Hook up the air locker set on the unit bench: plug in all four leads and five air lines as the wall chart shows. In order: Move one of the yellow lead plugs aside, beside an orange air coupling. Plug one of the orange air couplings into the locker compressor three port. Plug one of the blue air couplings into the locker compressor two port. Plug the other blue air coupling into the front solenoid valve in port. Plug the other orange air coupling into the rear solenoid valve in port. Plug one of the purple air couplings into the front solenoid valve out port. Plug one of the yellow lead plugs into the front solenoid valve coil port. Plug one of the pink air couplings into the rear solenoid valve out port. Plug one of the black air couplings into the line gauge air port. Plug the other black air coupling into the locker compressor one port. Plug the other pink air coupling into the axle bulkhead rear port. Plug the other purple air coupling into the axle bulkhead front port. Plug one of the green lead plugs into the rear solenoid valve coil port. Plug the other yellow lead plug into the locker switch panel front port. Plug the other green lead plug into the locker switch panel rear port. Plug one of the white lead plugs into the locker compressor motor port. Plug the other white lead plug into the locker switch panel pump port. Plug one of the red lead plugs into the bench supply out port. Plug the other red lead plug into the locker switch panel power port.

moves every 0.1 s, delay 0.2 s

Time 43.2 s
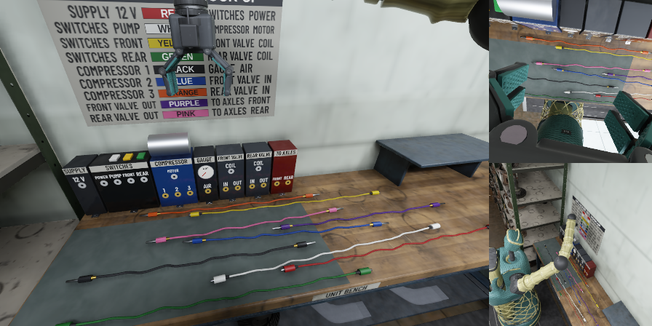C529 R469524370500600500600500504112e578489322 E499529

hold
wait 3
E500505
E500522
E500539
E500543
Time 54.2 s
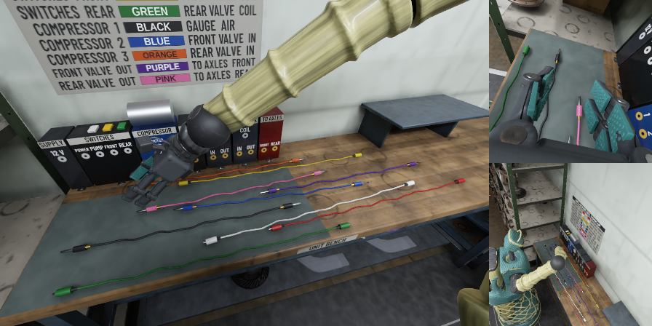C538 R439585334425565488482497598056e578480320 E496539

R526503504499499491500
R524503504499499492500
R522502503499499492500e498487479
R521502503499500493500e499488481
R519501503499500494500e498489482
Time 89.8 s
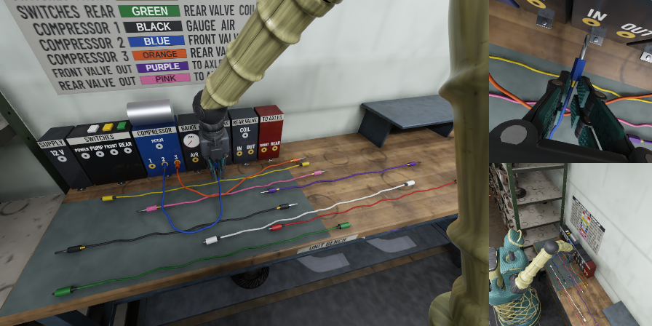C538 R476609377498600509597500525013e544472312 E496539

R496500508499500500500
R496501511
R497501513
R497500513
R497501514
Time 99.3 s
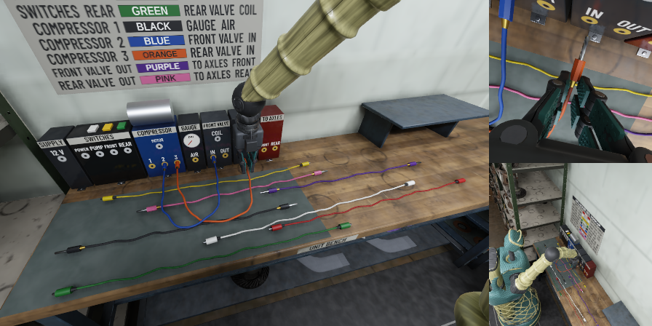C538 R500606382498600508597500524013e562471311 E496539

R500500500
hold
R498501502
R496500506
R495500510
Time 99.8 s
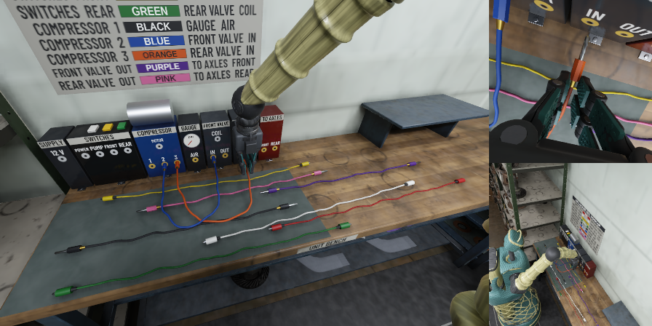C538 R500608383498600509597500525013e561472312 E496539

R496500512
R497501513
R497501514
R497502514
R496501516501500501500
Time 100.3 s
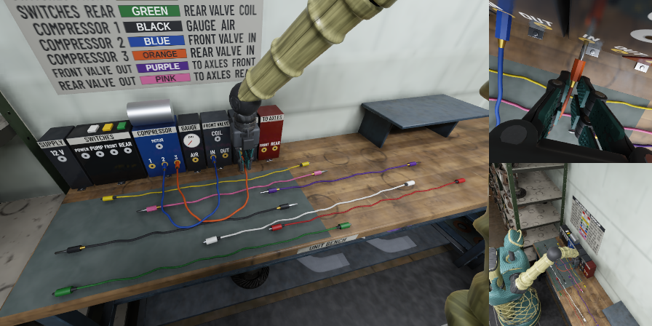C538 R497608389498600508597500525013e560474316 E496539

R495502517502500501500
R494502520504500501500e498503504
R494503519505500501500
hold
hold
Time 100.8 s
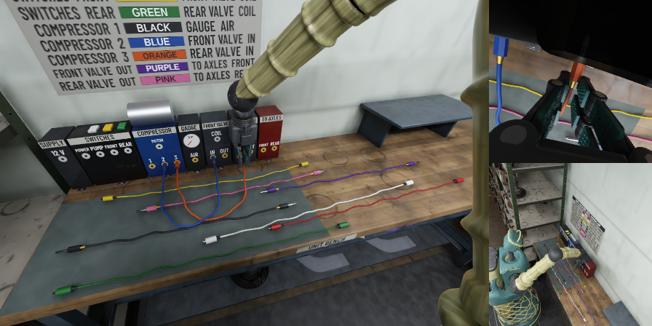C538 R496608394498600507597500526013e559477320 E496539

R498502507502500501500
R499501503501500501512
R499501502
R499502501501500500500
R501501499
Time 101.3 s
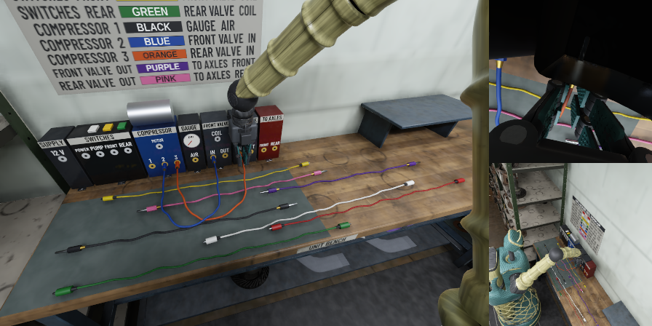C538 R496608394498600508597500526013e560477320 E496539

R501499498
R501495495500498500500
R502489491500496500500
R507486486500491500503
R511486483500486500505
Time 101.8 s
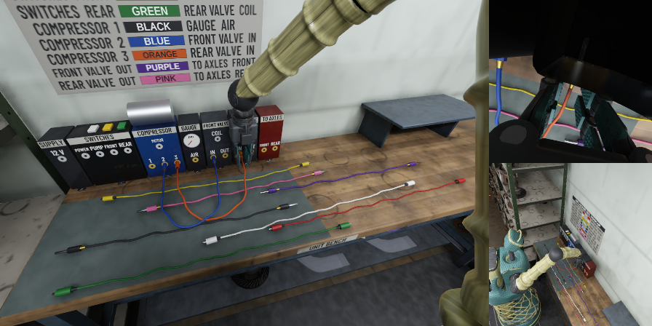C538 R496607393498600508596500527025e560476318 E496539

R514491485500483500500
R513497489500482500503
R512502491499482500500e532506500
R513503491499483500503e533508501
R514503491500483500500
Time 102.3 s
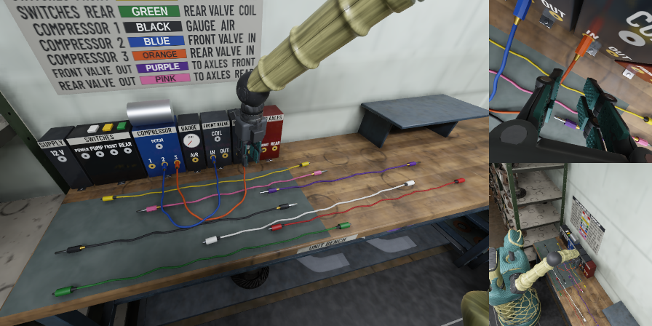C538 R501601387496600508588500548033e573474313 E496539

R514502491500482500503
R514503491500482500500
R513503491500483500503
R513503491500483500500
R513503491499482499503
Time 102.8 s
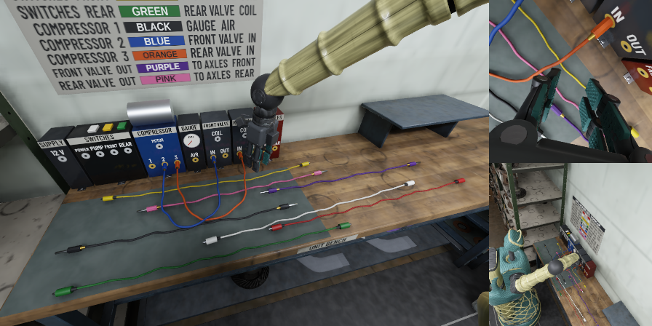C538 R509602382493600506567500574039e590479314 E496539

R513503492500482499500e528512499
R513502492500483500503
R514502491500483500500
R513503491500482500503
R513503491499482500500
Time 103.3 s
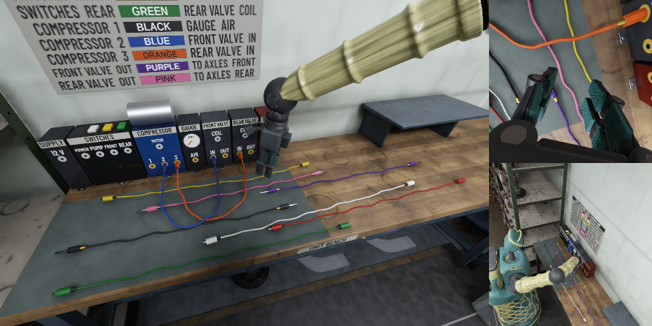C538 R517603377492600503535500594048e604485313 E496539

R513503491499482500503
R513504491500483500500
R512506492500483500500
R510509493500483499500e519514500
R508512494500484499500
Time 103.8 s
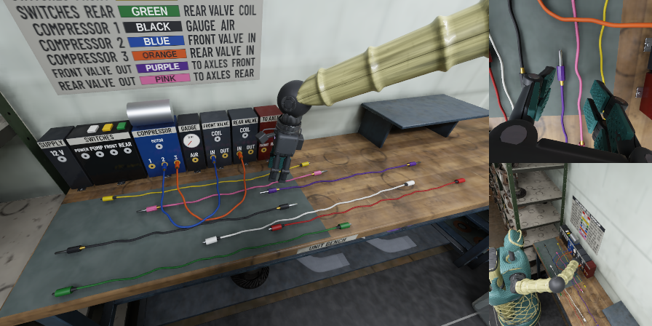C538 R525604372491600500502500600053e617491312 E496539

R505512496500487500500
R502511498500492500503
R501507499500496500500
R500503500
hold
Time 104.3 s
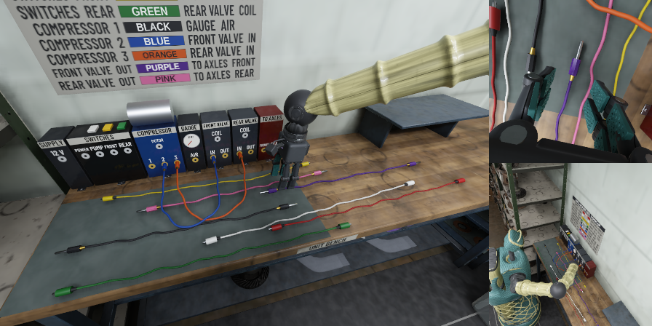C538 R529609369491600498476500597054e624498313 E496539

hold
hold
hold
R500508500500500500465
R499515500
R499519500
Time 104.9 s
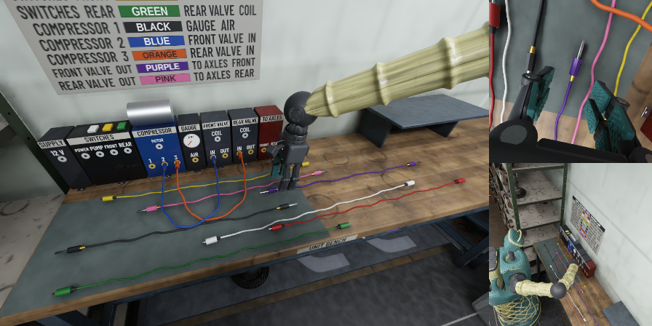C538 R529610369491600498475500597056e624498314 E496539

R500518500
R500515500
R500513500
R500508500
R500506500500499500490
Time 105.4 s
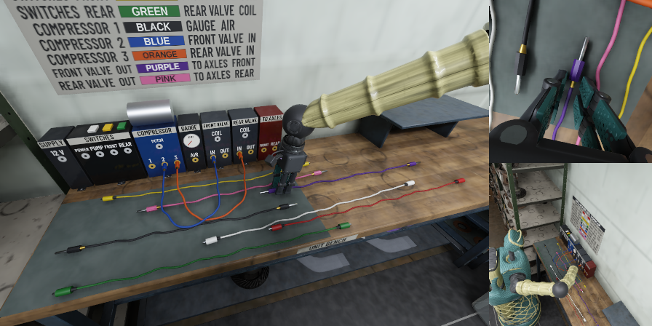C538 R529619370491600498475500597021e622500317 E496539

R500506500500499500490
R500506500500500500490
R499506500500500501493
R499506500500500501493
R499506500500500500493
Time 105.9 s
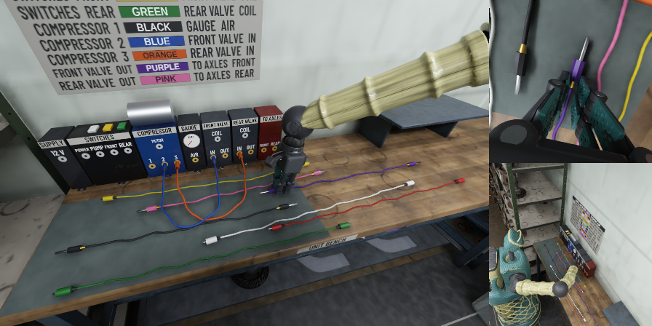C538 R529619370492600498474500597013e621500318 E496539

R499504501
R499498501500501501500e505501497
R499488500500502500500e506497492
R498471500500504500500e505489485
R496458500500507500500e502483480
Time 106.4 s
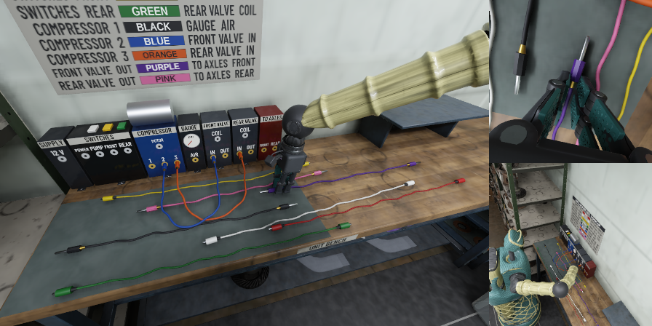C538 R529618370491600498475500597013e622500317 E496539

R491460500500512500500e495479482
R486471501500516500500e486479488
R483481502500518500500e481480493
R481488502500518500500e478482495
R482492501500518500500e477483497
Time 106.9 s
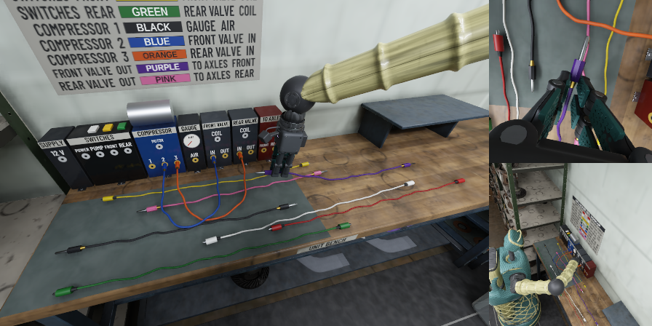C538 R524599370491600500496500600013e620492310 E496539

R482495502500518500500
R482497502500518500500
R481499502500518500500
R480499501500518501500
R481500501500518500500
